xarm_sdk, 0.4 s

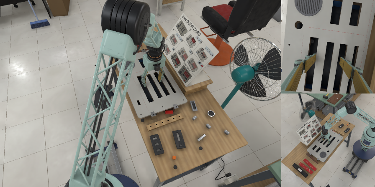R 601 -539 54, 0 0 -100, 0 -100 0, 107. Base. Camera -99 -177 1036, 53 -21 -82, -36 -93 0
arm.set_servo_cartesian([601.5, -538.7, 53.9, -179.9, 0.2, 0.3])
arm.set_gripper_position(515)
base.move(0.0, 0.0, 0.0)

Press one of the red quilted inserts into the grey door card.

arm.set_servo_cartesian([601.9, -536.9, 48.5, -180.0, 0.3, 0.3])
base.move(-0.1, 0.1, 0.0)
